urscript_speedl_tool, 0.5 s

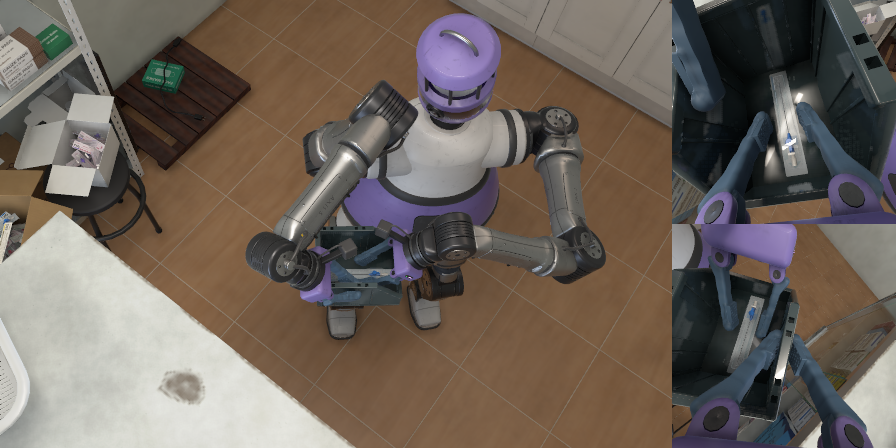R 73 1147 434, 64 76 3, 4 1 -100, 4. L 102 1202 493, -71 71 -3, -2 3 100, 32. Camera 1295, 3 90 44, 100 -4 0

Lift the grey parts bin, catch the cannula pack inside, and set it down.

speedl(in_tool([0.000, 0.000, 0.000, 0.00, 0.00, 0.00]), a=5) # right
rq_move(255) # right
speedl(in_tool([0.012, 0.000, -0.050, 0.00, 0.00, 0.00]), a=5) # left
rq_move(172) # left
